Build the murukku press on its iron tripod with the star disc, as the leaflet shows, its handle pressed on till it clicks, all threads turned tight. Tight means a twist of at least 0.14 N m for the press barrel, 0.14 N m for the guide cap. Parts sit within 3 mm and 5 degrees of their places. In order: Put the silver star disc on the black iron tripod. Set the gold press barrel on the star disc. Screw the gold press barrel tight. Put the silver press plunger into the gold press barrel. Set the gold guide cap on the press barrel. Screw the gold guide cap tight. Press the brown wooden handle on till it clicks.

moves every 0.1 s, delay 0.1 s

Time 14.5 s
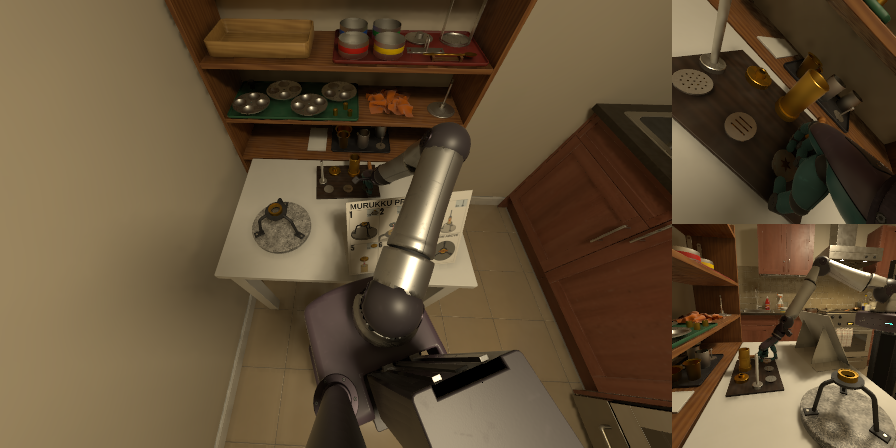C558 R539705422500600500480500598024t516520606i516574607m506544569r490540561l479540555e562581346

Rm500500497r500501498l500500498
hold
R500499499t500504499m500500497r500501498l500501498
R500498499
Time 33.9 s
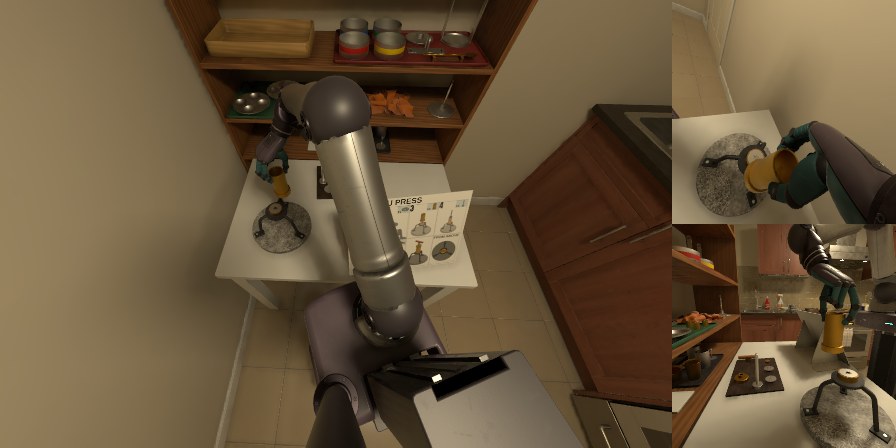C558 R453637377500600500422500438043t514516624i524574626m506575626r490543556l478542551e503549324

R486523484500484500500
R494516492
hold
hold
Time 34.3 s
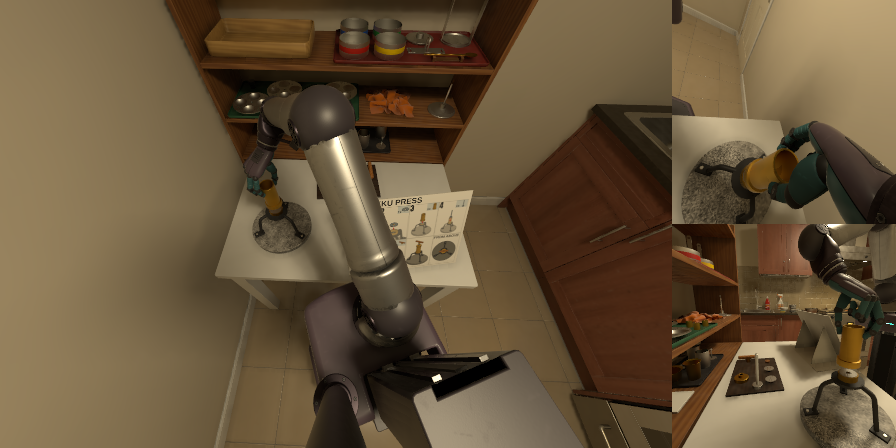C558 R446644371501600500435501424043t514516624i524574626m506575626r490543556l478542551e499552325

hold
hold
hold
hold
hold
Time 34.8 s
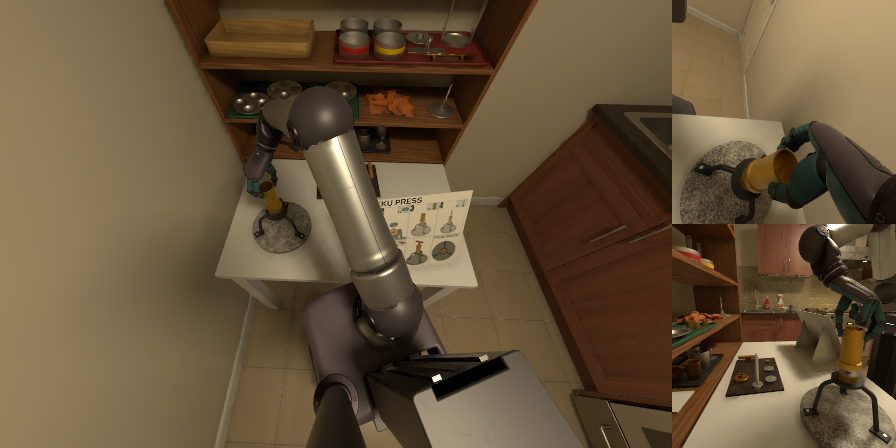C558 R446645371501600500436500423043t514516624i524574626m506575626r490543556l478542551e498553325

hold
hold
hold
R503498499
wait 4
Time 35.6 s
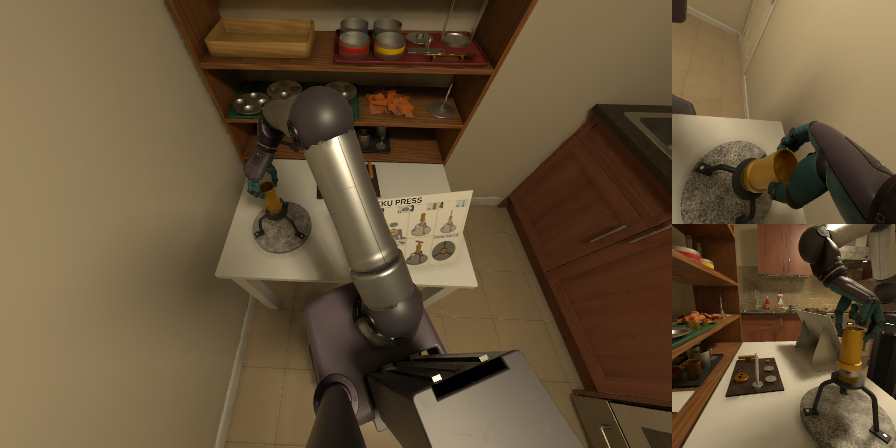C558 R446645370501600500436500423043t514516624i524574626m506575626r490543556l478542551e498553325

R502503499i498487497
R502509498
R502514498
R502514499
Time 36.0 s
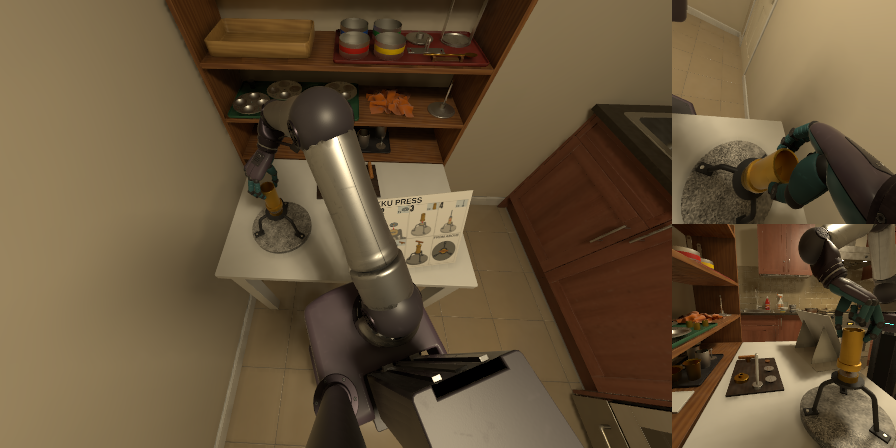C558 R446646370501600500436500423043t514516624i524573626m506575626r490543556l478542551e498553326

R502512499
R502509499
R501505499
hold
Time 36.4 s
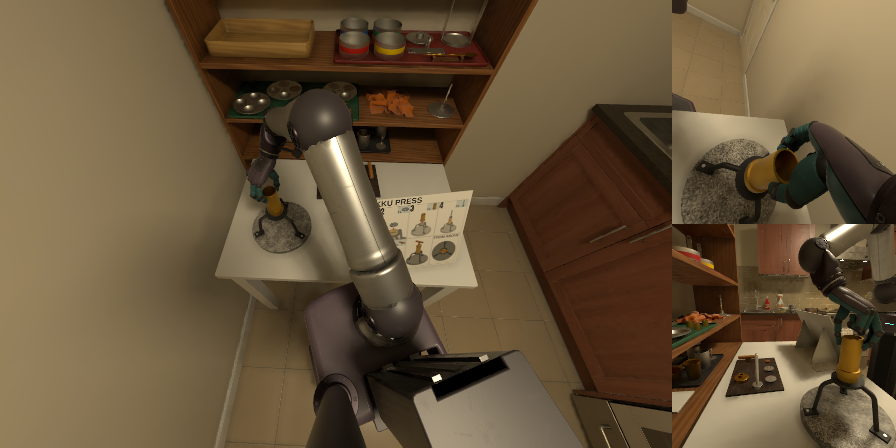C558 R446651370500600500436500423043t514516624i524573626m506574626r490543556l478542551e498555327

hold
hold
R502499500500508500500
R502498501500517500500e502493493
R502498501500530500500
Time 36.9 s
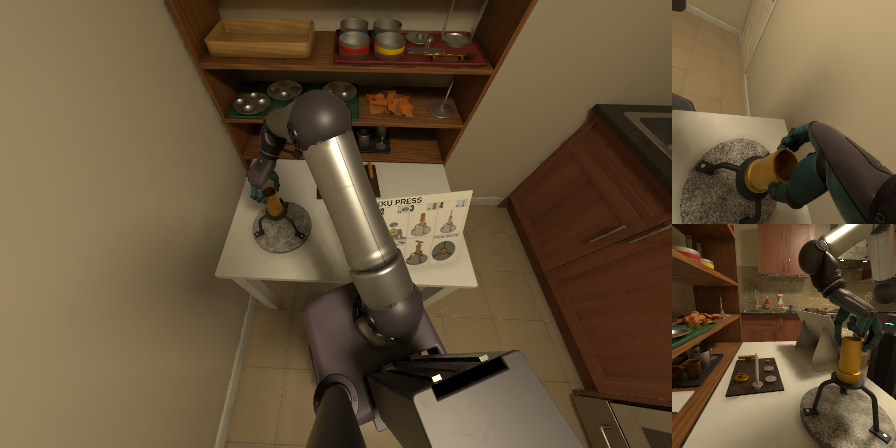C558 R446652370500600500435500424043t514516624i524573626m506574626r490543556l478542551e498555327

R501498501501542500500
R501498501501555500500
R502498500501565500500e510468464
R502498500501571501500
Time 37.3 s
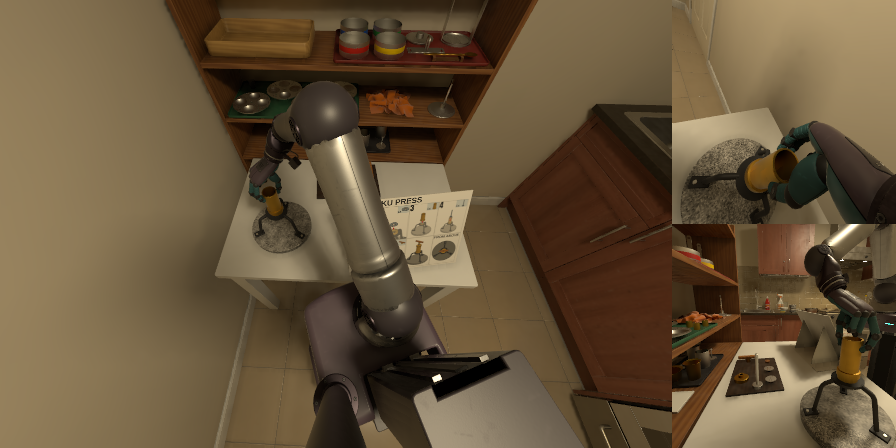C558 R446651371501600500411501454043t515516624i524573626m506574625r490543556l478542551e500549322

R502498500501573501500
R503498500501572500500
R503499500500570500500e484484453
R504499499500563500500
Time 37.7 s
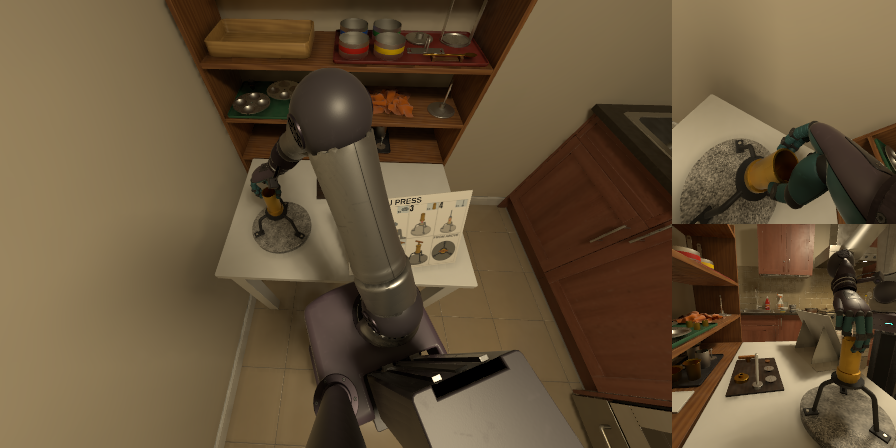C558 R446652371501600499407501537043t515516624i524573625m506574625r490543556l478542551e501538306

R504499499501555500500
R503499499501548500500e446511444
R503499499501544499500e434524436
R503499499501545499500
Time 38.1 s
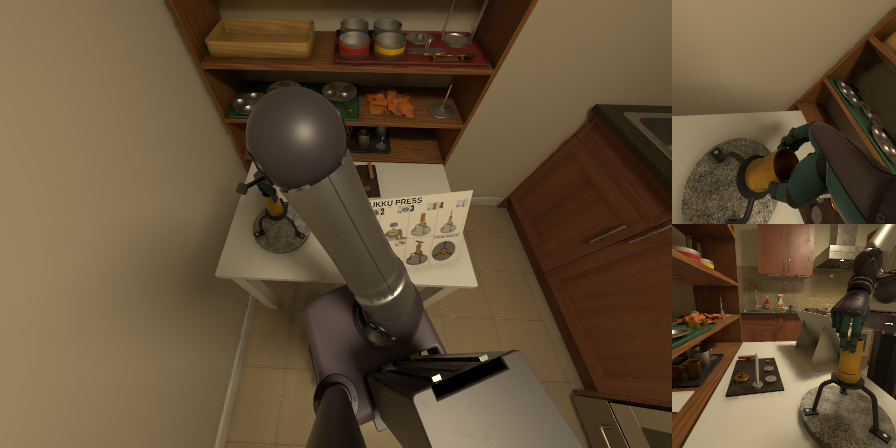C558 R446652371500600499445501583043t515517624i524574625m506575625r490543556l478542551e487539289

R503499499501546499500e416560421
R502498499501549498500
R502498498501553498500
R501497498501559498500
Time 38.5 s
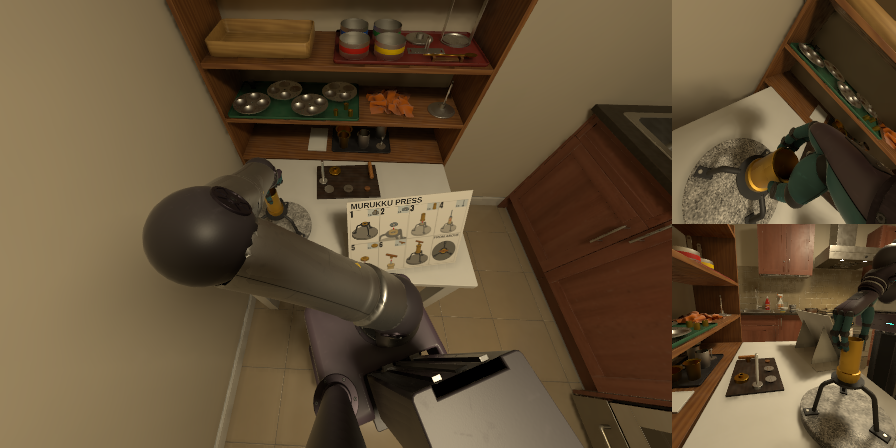C558 R447652371499600498485501599043t516517624i524574625m506575625r490543556l478542551e469552272

R501497498501565498500
R501498498501570498500
R501498498501573498500t500523495i497486497m501488496
R502498498501574498500e481555545
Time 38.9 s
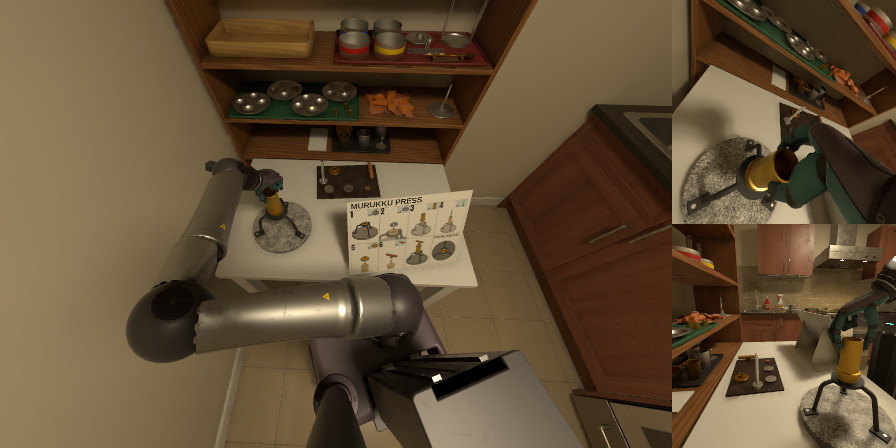C558 R447652371499600499548502588043t515517624i524574625m506575625r490543556l478542551e450582260

R502498498500569499500
R502498498500561499500
R502497498500544499500
hold
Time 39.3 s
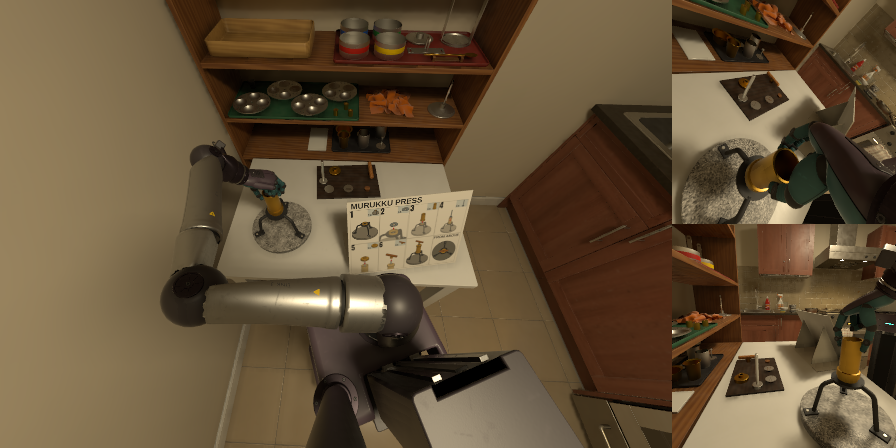C558 R447652371500600501595500531043t514517624i523574625m507575625r490543556l478542551e445596274

hold
hold
hold
hold
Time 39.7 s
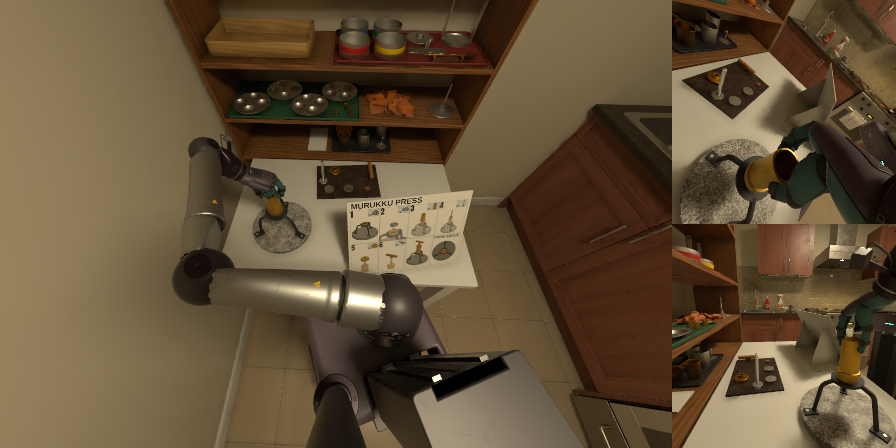C558 R447652371501600501600499510043t515517624i523574625m507575625r490543556l478542551e446597280

R501498498500502501500t501518497i499489498m499489497
R501500498t500507499i500496499m500496499
R501500498499497500500t500499500i500501500m500501500
R501500499499489500500t500497500i499503500m500503500
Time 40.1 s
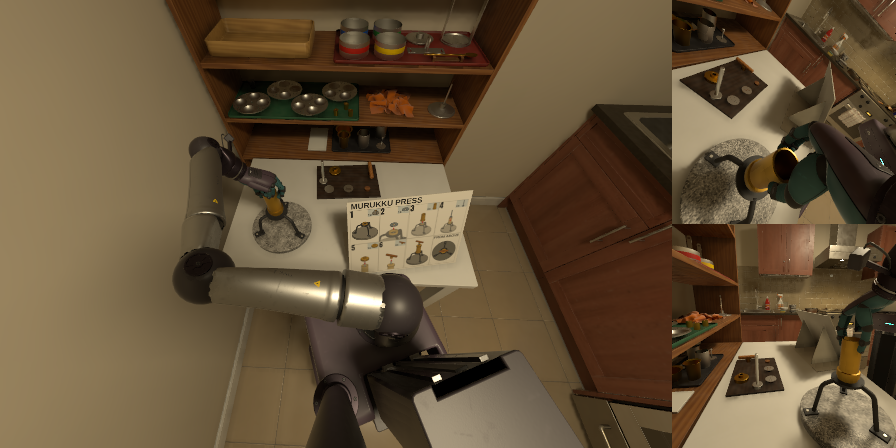C558 R447652371500600501600500508044t515516624i524575625m507576626r490543556l478542551e446597281

R501500499499474500500t500495500i499505500m500505500e498500476
R501500499500460500500t499493500i499508500m500508500r500500503l500500502
R501499499500446500500t500496500i500506500m500505500r500498506l500498505
R502498499501435500500r500499504l500499503
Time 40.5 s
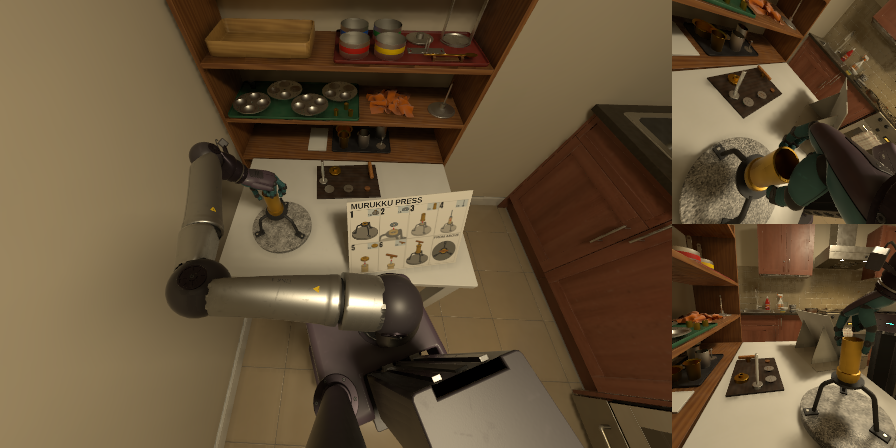C558 R447652371500600499594500535058t515510625i523582626m507583626r490543558l478542552e445597275

R502498499501428500500m499500500r500498505l501498505e516455452
R503499499501426500500t500501500r500499504
R503499499501429500500r500498503
R503500499502433500500r500500502l500500502
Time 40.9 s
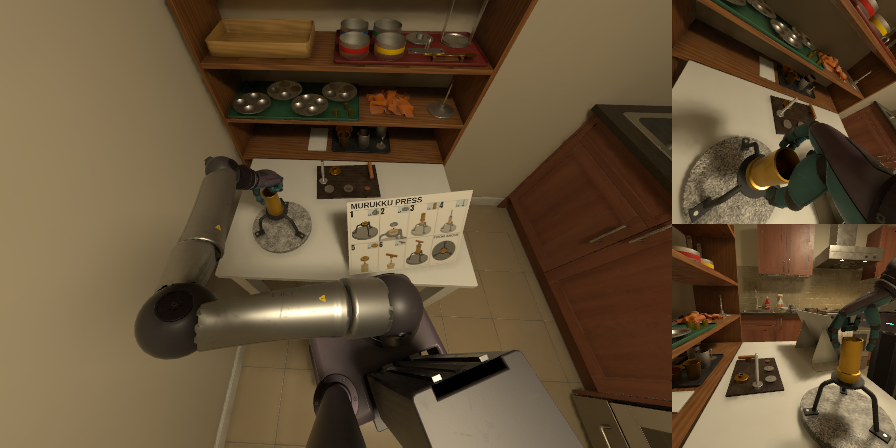C558 R446652371499600498545502589059t515510625i523584626m506584626r490541564l479539558e449585261

R503500499502439500500r500500502
R502499499502446500500
R501497499502452501500
R500496499502456501500e580440570
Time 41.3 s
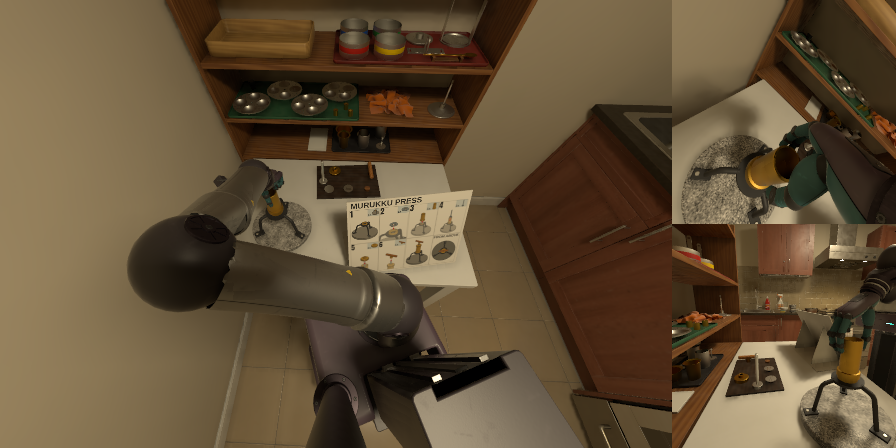C558 R447653371501600497476503597059t515510625i523584626m506584626r490540566l478539559e471549276

R500494499502457502500e578457567
R500493499502457501500e569472560
R500493500502457501500e560483553
R500494500501453502500e548493548
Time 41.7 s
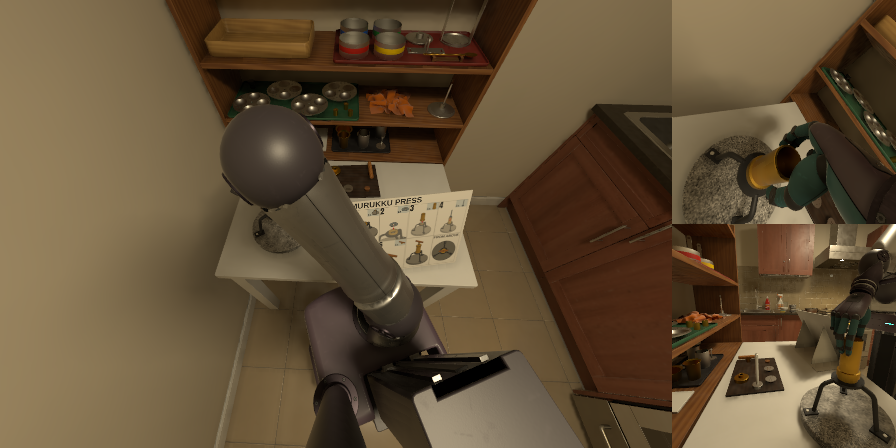C558 R447653371502600498440502580059t515510625i523584626m506584626r490540566l478539560e488539292

R500495501501444502500
R500496501500435502500
R501497501500428502500
R502498500499425502500
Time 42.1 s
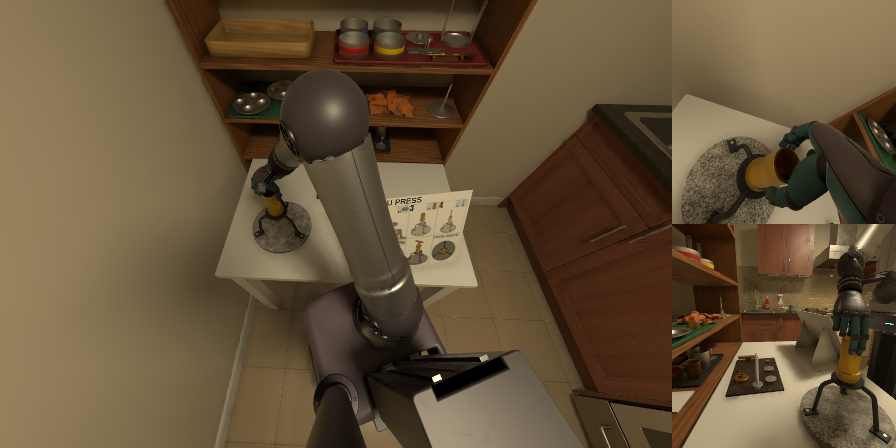C558 R446652371502600500406502533059t515510625i523584626m506584626r490540566l478539560e501539306

R503499500499424502500e496533548
R504499499499426501500
R505499500499432500500
R504499499499444500500
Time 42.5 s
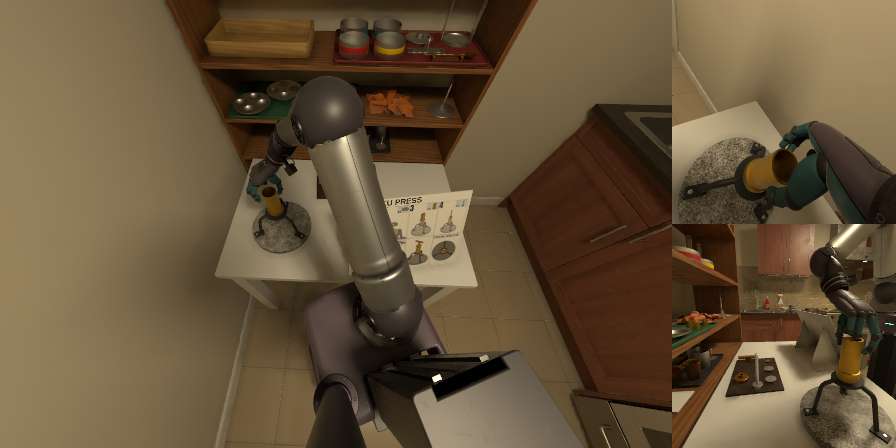C558 R445652371500600501411501455059t515510625i523584626m506584626r490540566l478539560e501547320

R505500500499464500500
R503500500499481500500
hold
hold
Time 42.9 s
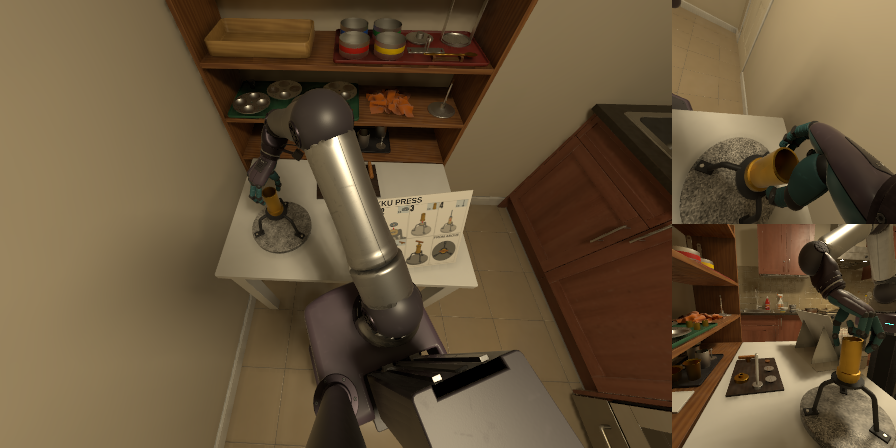C558 R446652371500600500435500424059t515510625i523584626m506584626r490540566l478539560e498555328

hold
R501499499
Rt500505500i500495500m500495500
hold
Ri500495500m500495500
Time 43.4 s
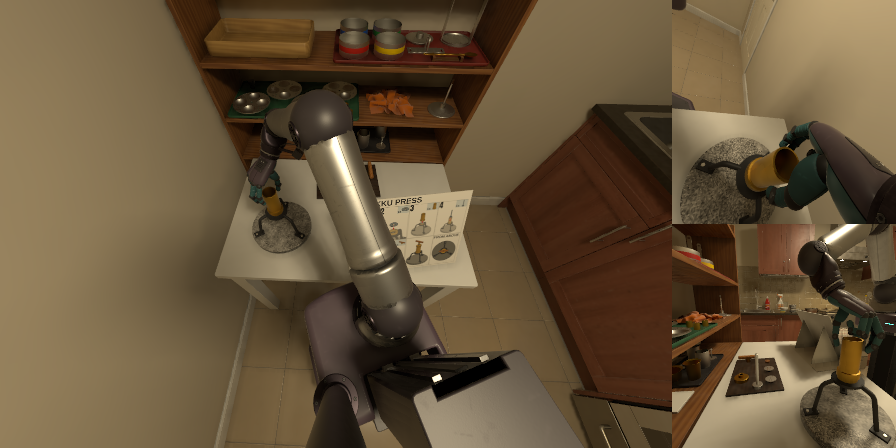C558 R446652371500600500436500423057t515511625i523583626m506583626r490540566l478539560e498555328

Rt500504500i500495500m500494500
Rt500504500i500495500m500494500
Rt500504500i500495500m500498500
Rt500506499i500497499m500497498r500500499
Rt501515498i500494499m500493498r500500497l500500498
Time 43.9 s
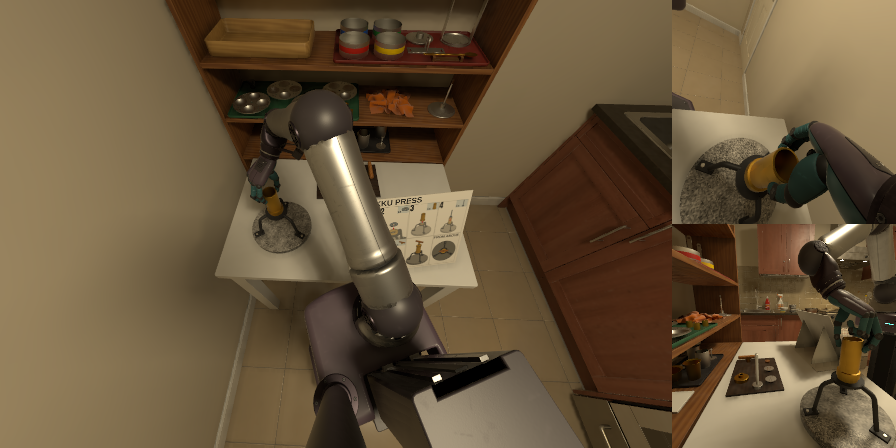C558 R446652371500600500436500423045t515516625i524576625m506576625r490540566l478539559e498555328

Rt502523495i499489498m500489497l501500497
Rr500500497
R502499499500506500500t502523495i499487498m500487497r500500497l501501498
R501499499500521500500r500500497l501500498
R501499499500539500500r500500497l500500498e509478481
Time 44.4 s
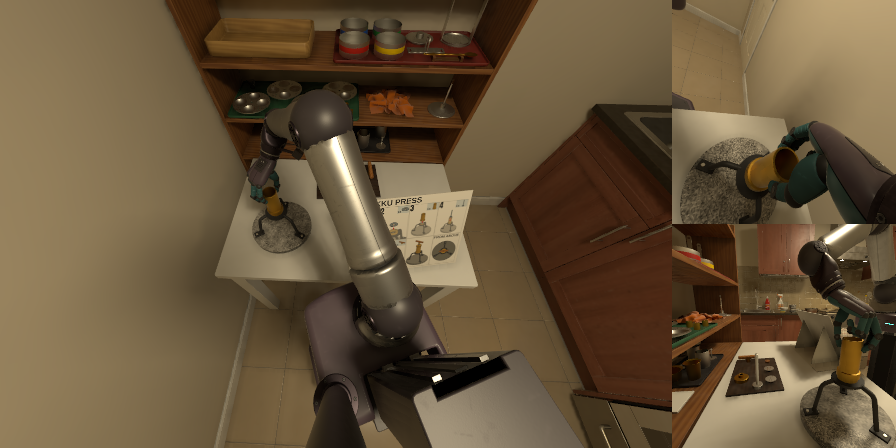C558 R446652371500600500435500424043t515518624i524575625m506576625r490540562l479540556e498555328

R501499499500557500500r500500497l500500498
R502499499500568500500
R502499499500574500500t502524495r500501497l500501498e509465456
R502499499500576500500
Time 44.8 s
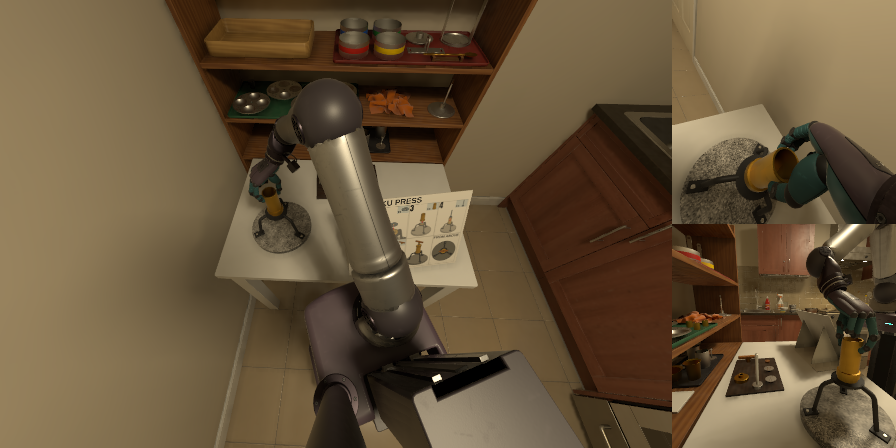C558 R446652371500600500407500464043t515517624i525574625m507575625r490540559l479540554e501547321

R502499499501577500500
R503499499501574500500i498489498r499501499l500501498
R503499499501564500500
R503499498501553500500
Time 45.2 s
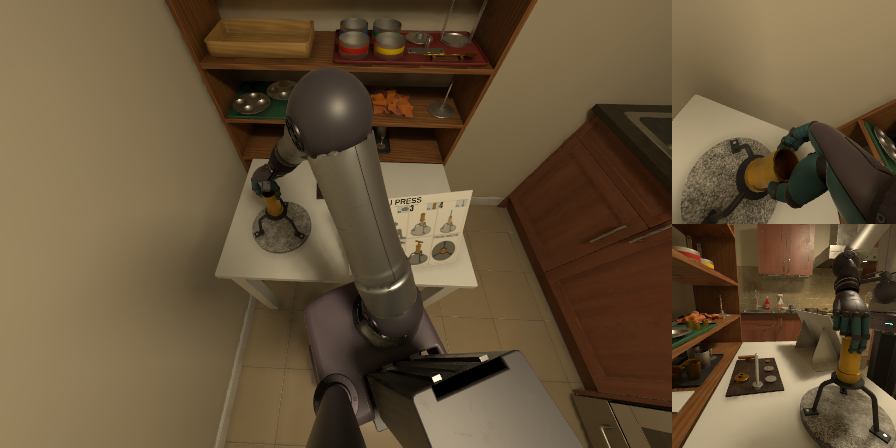C558 R446652371501600499410501543043t515517625i524574625m507575625r490541557l478541552e501539307

R502499498501546500500t503524494r500502499
R502500498501543500500e438518440
R501500499501542500500e429531432
R501499499501542499500
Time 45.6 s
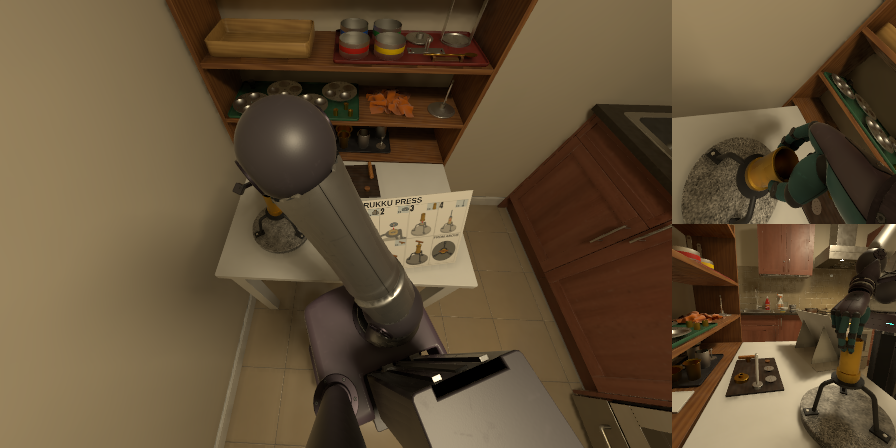C558 R447652371500600499446501584043t516518624i524576626m507576626r490543556l478542551e489539291

R501499499501543499500
R501498499501548499500
R500498499501554499500
R500498499501560499500
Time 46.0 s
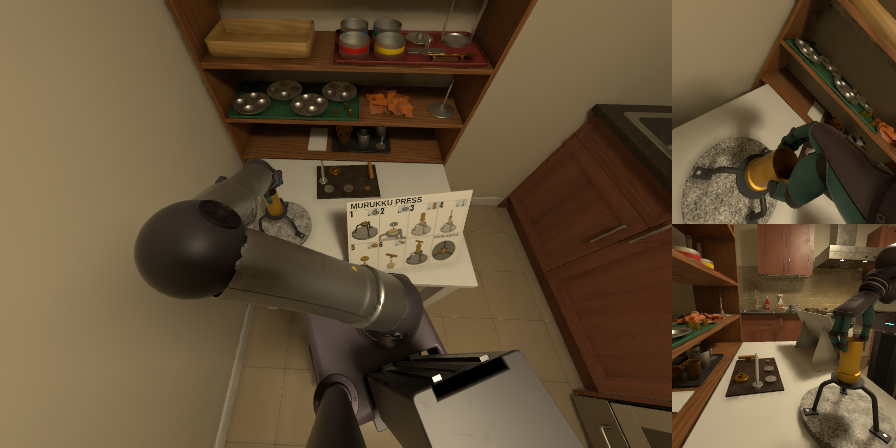C558 R447652371499600499489501599043t517518624i524576626m507575625r490543556l478542551e466555270

R500498499501567498500
R500498499501573498500
R500498499501576498500
R501498499500575498500
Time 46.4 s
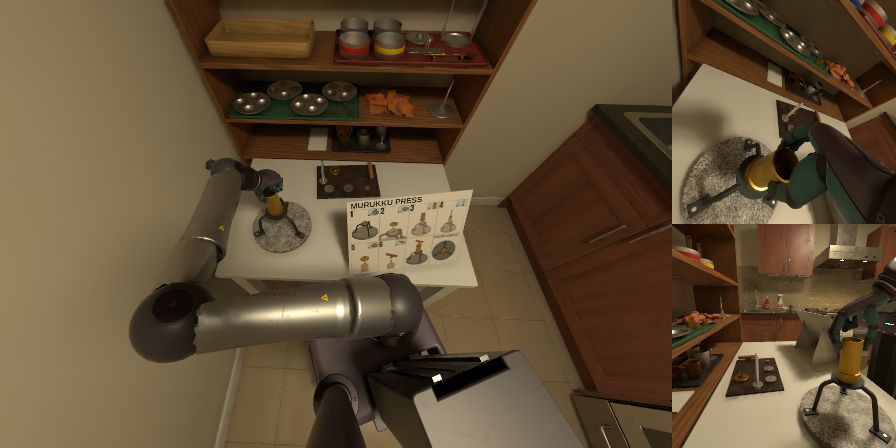C558 R447652371498600499553502584043t516517624i524575626m506575625r490543556l478542551e449584261

R501498499500569498500e491534561
R502498499499556498500
R502498499499536498500
hold
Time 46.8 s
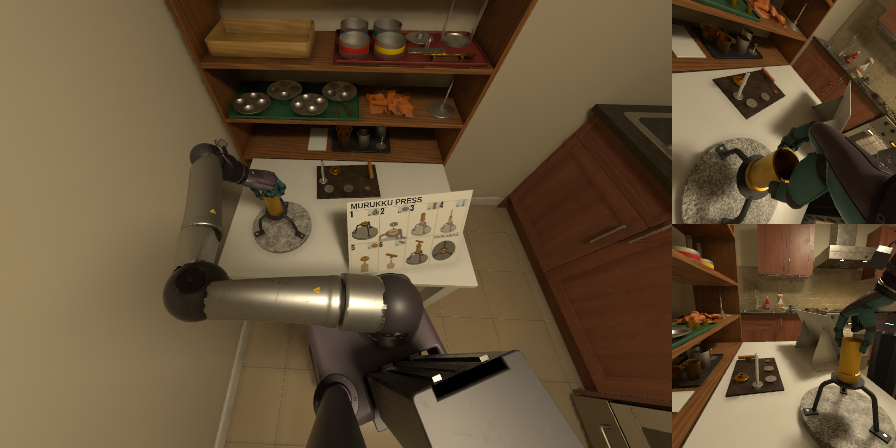C558 R447652371499600501597500525043t515518624i524575626m506575626r490543556l478542551e445597276

hold
hold
hold
hold
